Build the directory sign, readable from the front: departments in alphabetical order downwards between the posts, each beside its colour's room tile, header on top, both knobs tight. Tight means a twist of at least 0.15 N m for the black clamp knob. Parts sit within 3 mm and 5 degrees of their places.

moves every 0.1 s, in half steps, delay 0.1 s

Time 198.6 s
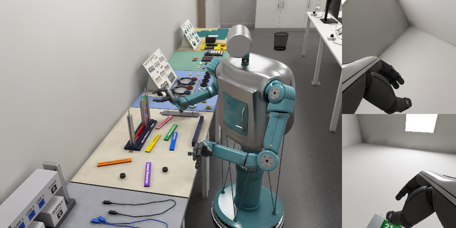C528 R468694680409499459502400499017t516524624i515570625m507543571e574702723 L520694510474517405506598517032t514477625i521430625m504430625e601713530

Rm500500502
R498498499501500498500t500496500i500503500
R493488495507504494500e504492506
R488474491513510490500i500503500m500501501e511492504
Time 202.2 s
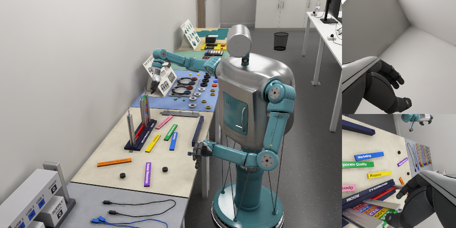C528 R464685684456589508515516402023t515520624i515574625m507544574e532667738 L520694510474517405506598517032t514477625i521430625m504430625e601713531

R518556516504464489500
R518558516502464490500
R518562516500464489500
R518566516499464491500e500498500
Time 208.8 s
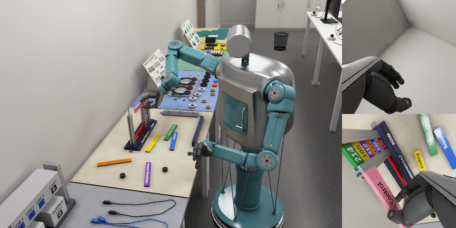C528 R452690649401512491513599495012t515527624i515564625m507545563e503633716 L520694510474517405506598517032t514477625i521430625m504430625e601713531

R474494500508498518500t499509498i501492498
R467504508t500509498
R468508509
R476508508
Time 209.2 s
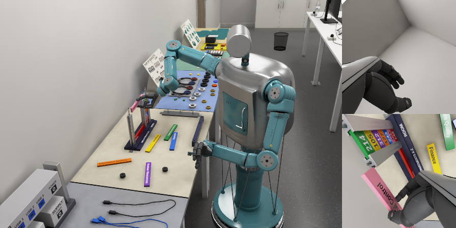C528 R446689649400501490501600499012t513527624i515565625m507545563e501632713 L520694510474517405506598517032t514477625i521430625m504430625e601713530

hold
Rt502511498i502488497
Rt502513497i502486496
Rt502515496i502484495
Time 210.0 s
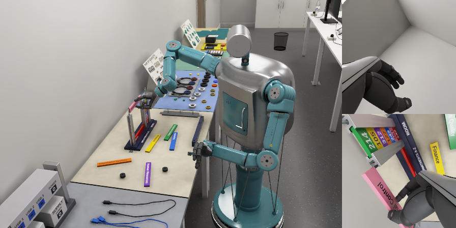C528 R444690649401501490501600499012t514528624i515564625m507545563e501633713 L520694510474517405506598517032t514477625i521430625m504430625e601713530

R501506498
R501508498
R500510500
R500510500
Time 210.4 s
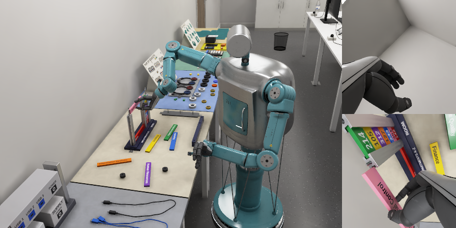C528 R444692649401501490501600499011t514528624i515564625m507545563e500633712 L520694510474517405506598517032t514477625i521430625m504430625e601713530

R500510500
R500508500
R500508500
hold
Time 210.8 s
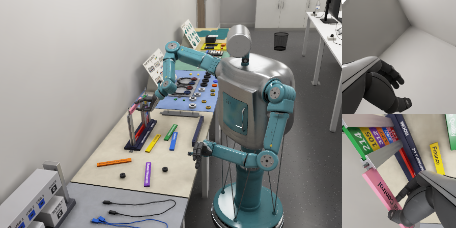C528 R444694649400501490501600499011t514528624i515564625m507545563e500633711 L520694510474517405506598517032t514477625i521430625m504430625e601713530

hold
hold
R502518501
R500538500
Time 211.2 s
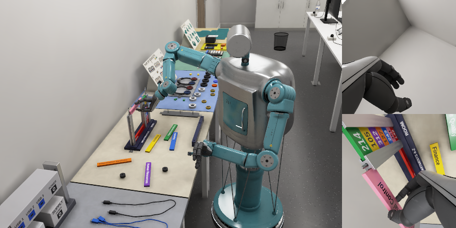C528 R444695649401501490501600499011t514528624i515564625m507545563e500634711 L520694510474517405506598517032t514477625i521430625m504430625e601713530

R501556498e479512470
R500566500e475506456
R500572500e473502444
R500574500e471508441
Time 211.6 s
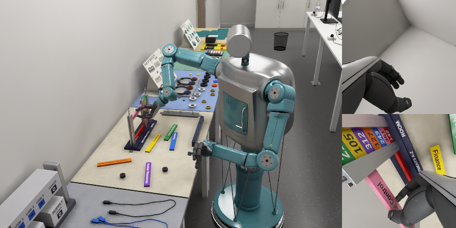C528 R444707649400501490501600499011t514528624i515564625m507545563e496635705 L520694510474517405506598517032t514477625i521430625m504430625e601713531

R502572501e474518445
R502570501e477526444
R500560500e483526457
R500546500e488524465
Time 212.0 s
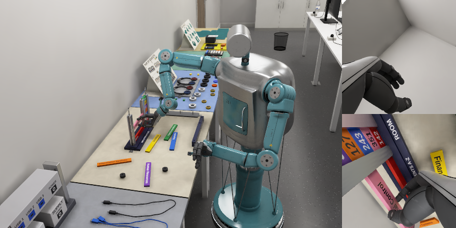C528 R444722649400501490501600499011t514528624i515564625m507545563e490639693 L520694510474517405506598517032t514477625i521430625m504430625e601712531

R500526500e492510476
Rt501513497i502486496
Rt501508498i502491498
hold
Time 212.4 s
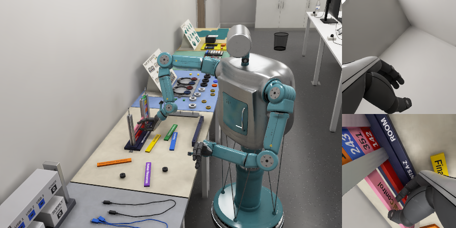C528 R444727649401501490501600499012t514528624i515565625m507545563e488642688 L520694510474518405506598517032t514477625i521430625m504430625e601713531

Rt501506498i501493498
R500502500t500502499i500497499
Rt500499500i499500500
R500502500i500501500
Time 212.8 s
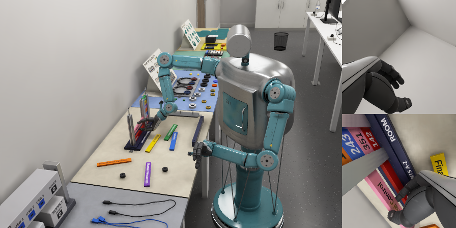C528 R444727649401501490501600499013t514527624i515565626m507545563e488642688 L520694510474517405506598517032t514477625i521430625m504430625e601713531

R500500500499502497500t500499500i500502500
R497498501497502486500t500498500i500502500
R495496502493500474500t500497500i500503500
R492496503492500467500
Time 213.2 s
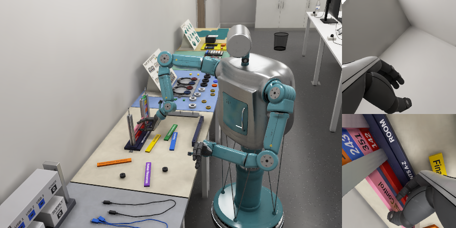C528 R443728649401508491508600498017t514525624i515569626m507545563e489640689 L520694510474517405506598517032t514477625i521430625m504430625e601713531

R493498502492500467500i500501499
R496500499493500474500
R501502498494500483500
R505504498
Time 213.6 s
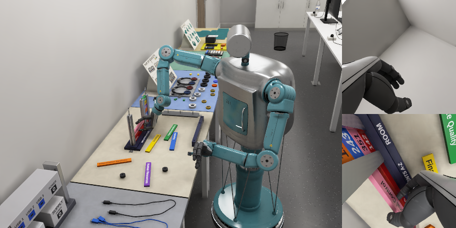C528 R443728649405528490529595492020t513523624i515571625m507545563e491633692 L520694510474517405506598517032t514477625i521430625m504430625e601713530

R509506499
R512506498i500499500
R514504497m500500501
R529496492t501500500m500499505
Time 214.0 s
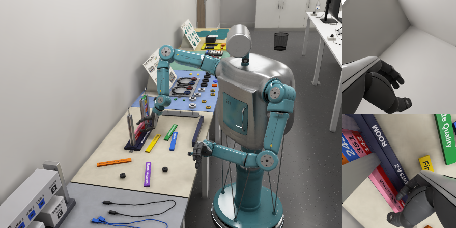C528 R445729649405530489531595491019t513523624i515571625m507545563e491632692 L520694510474517405506598517032t514477625i521430625m504430625e601713530

R547488489m500498507
R557484486m499499507
R553484485m499500506
R532490491m500500502
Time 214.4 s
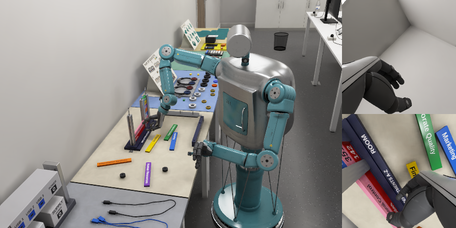C528 R455727647405530489531595491018t514523624i515570625m506543570e491632693 L520694510474517405506598517032t514477625i521430625m504430625e601713531

R512496496m500500502
R502500501m500500502
Rt501501500
R497496501
R490476503497502501500m500501501
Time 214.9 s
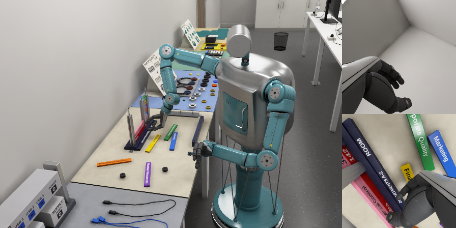C528 R457726646405530489531595491018t514523624i515570625m506543573e491631692 L520694510474517405506598517032t514477625i521430625m504430625e601713531

R483448506493506502500
R475420509488510504500
R467404513484514507500
R462396515484516507500
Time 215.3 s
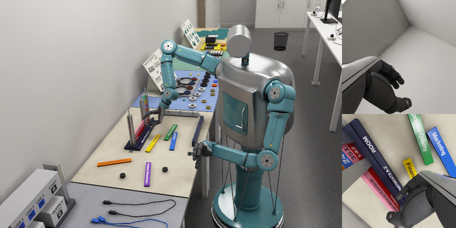C528 R454716647404528492529595486018t515524624i515570625m506544574e495625698 L520694510474517405506598517032t514477625i521430625m504430625e601713530

R460396519483516506500
R460396521482516508500
R459398522479518509500
R457400526477518510500
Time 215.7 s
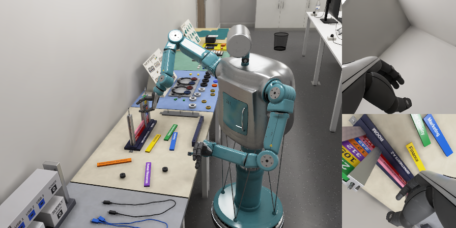C528 R446693651403523499522593470018t515524624i515570625m506544574e505614708 L520694510474517405506598516032t514477625i521430625m504430625e601713530

R455404532475520509500
R455408538473522509500
R456414541472522511500
R460424542470522512500
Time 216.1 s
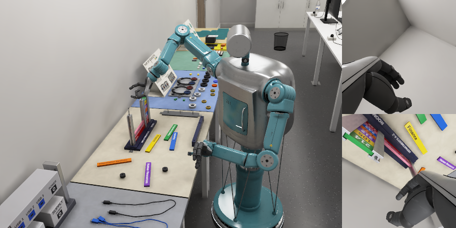C528 R436673658402518510511587451018t515524624i515570625m506544574e515610716 L520694510474517405506598516032t514477625i521430625m504430625e601713530

R461432545468522511500
R464442548468520511500
R468452548470520512500
R476464540473516509500
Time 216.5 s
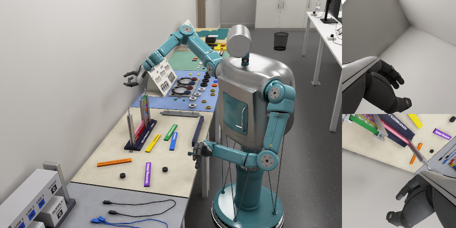C528 R428657668403514521495573432018t515524624i515570625m506544574e521613724 L520694510474517405506598517032t514477625i521430625m504430625e601713530

R481474531480512507500
R491486518490508505500
hold
R500500500
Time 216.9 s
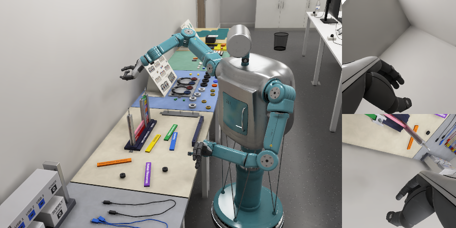C528 R424652675405513528485561422018t515524624i515570625m506544574e523619728 L520694510474517405506598517032t514477625i521430625m504430625e601713530

hold
hold
B503504497
B508511493
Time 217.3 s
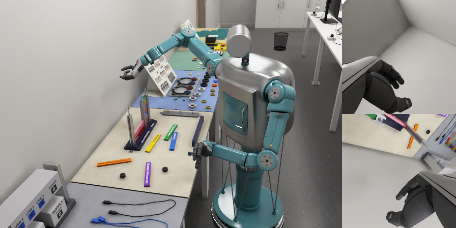C528 R424652675405513529485561422018t515524624i515570625m506544574e523619728 L520694510474517405506598516032t514477625i521430625m504430625e601713531

B513519488
B518527484
B524533479
B528539475
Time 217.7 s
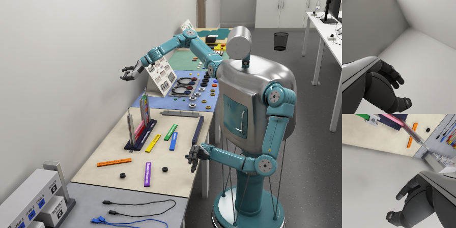C528 R425652672406513533482561423018t515524624i515570625m506544574e525619722 L514694502470517406506598516032t514477625i521430625m504430625e597713522

B532544472
B535548469
B537551467
B539553466
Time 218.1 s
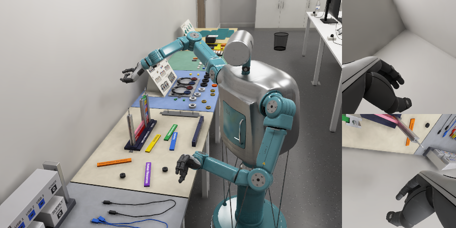C528 R427652663410513541475561425018t515524624i515570625m506544574e531619705 L500694486462517409508598516032t514477625i521430625m504430625e585713500

B540555465
B540555465
B539553465
B537551467
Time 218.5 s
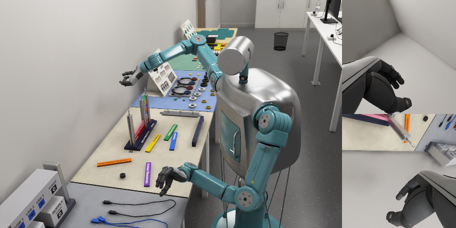C528 R427651652415513550467561428018t515524624i515570625m506544574e535619683 L481694469452518414509598515032t514477625i521430625m504430625e568713473

B535548469
B532543472
B528538475
B523533479
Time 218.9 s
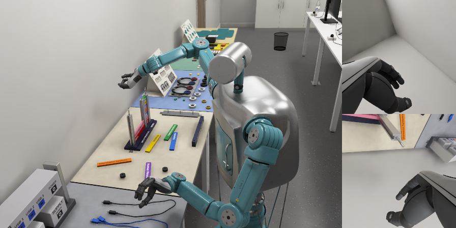C528 R427651644420513558460561432018t515524624i515570625m506544574e538619664 L463694456445518419511598514032t514477625i521430625m504430625e549713451

B518527483
B513519488
B508511493
hold
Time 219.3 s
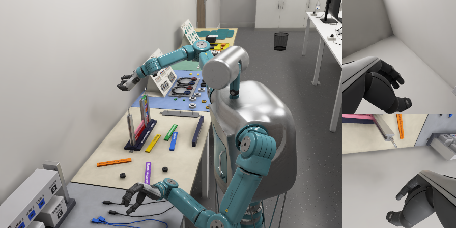C528 R427651639423513562457561434018t515524624i515570625m506544574e538619653 L454694450441518421511598513032t514477625i521430625m504430625e538713440

hold
hold
hold
hold
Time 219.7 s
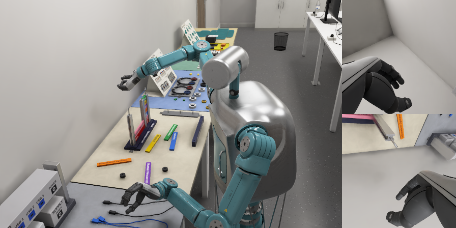C528 R427652640423513562457561434018t515524624i515570625m506544574e538619652 L454694450441517421511598513032t514477625i521430625m504430625e537713439

hold
hold
R504504506494506500500t500497500i500502500
R511508511487514499500
R519512516481522499500
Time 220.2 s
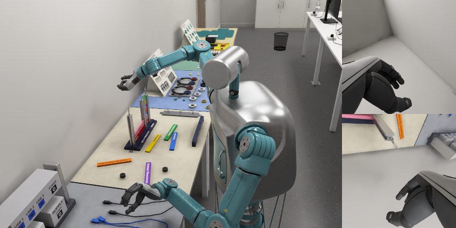C528 R427652640424514563456560434019t515523624i515571625m506544574e538619652 L454694450441517421511598513032t514477625i521430625m504430625e537713439

R529514520477526498500
R535516520475528499500
R540518518475528499500
R545520518474526500500
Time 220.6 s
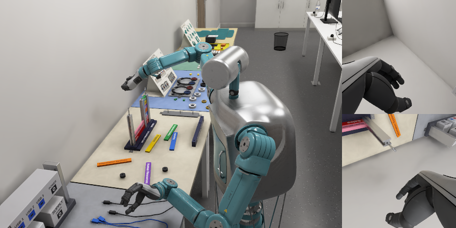C528 R433655644436526572445550434022t515521624i515572625m506544574e541622654 L454694450441517421511598513032t514477625i521430625m504430625e537713439

R549522517474526500500
R552524514472526500500
R553526512472528500500
R556528511474528500500
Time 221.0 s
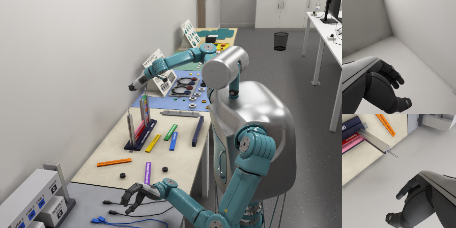C528 R444661648450540577432537437022t515521624i515572625m506544574e548623655 L454694450441517421511598513032t514477625i521430625m504430625e537713439

R556530511474526500500
R556534509472524500500
R555536507471524502500
R557538503471526502500
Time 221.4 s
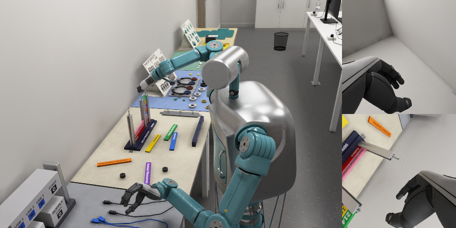C528 R457668650465555575420525445022t515521624i515572625m506544574e557620654 L454694450441517421511598513032t514477625i521430625m504430625e537713439

R555542502471526502500
R554546500471524502500
R553548497471524502500
R551552496471524502500
